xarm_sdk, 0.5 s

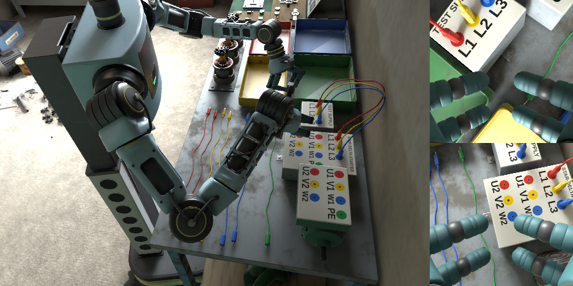R 480 -114 211, 31 49 -82, 88 -48 5, 20, tips 19 -18 109, 19 18 109, -19 18 109, -19 -18 109. L 546 142 119, 29 -41 -86, -91 -38 -13, 20, tips 19 18 109, 19 -18 109, -19 -18 109, -19 18 109. Base. Camera 284 -753 894, -2 66 -75, 99 -7 -9
right.set_servo_cartesian([480.1, -114.3, 211.4, 176.4, -35.2, 63.3])
right.set_gripper_position(154)
right.move_thumb(18.6, -18.3, 109.0)
right.move_index(18.6, 18.2, 108.8)
right.move_middle(-18.6, 17.9, 109.1)
right.move_ring(-18.6, -18.3, 109.3)
left.set_servo_cartesian([546.1, 141.8, 119.2, -171.6, -29.2, -71.4])
left.set_gripper_position(152)
left.move_thumb(18.6, 18.0, 109.3)
left.move_index(18.6, -18.2, 108.9)
left.move_middle(-18.6, -18.2, 109.3)
left.move_ring(-18.6, 18.1, 109.2)
base.move(0.0, 0.0, 0.0)

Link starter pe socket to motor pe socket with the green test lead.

right.set_servo_cartesian([479.8, -114.3, 211.6, 176.4, -35.2, 63.3])
right.move_thumb(18.6, -18.1, 109.0)
right.move_index(18.6, 18.2, 108.7)
right.move_middle(-18.6, 18.7, 108.7)
right.move_ring(-18.6, -18.8, 108.7)
left.set_servo_cartesian([545.8, 141.7, 119.3, -171.5, -29.2, -71.4])
left.set_gripper_position(151)
left.move_thumb(18.6, 17.9, 109.3)
left.move_index(18.6, -18.1, 109.0)
left.move_middle(-18.6, -18.7, 109.1)
left.move_ring(-18.6, 18.1, 109.7)
base.move(-28.8, 5.6, -8.0)
